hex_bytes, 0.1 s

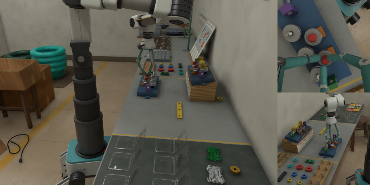R 52 459 1258, 0 100 1, -41 0 91, 18, tips 0 -15 199, 13 8 199, -14 8 199. Base. Camera 544, 0 42 91, 100 0 0

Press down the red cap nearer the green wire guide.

7F772F7D0800800800DB08007EB8038248148007DE8127FF800800800
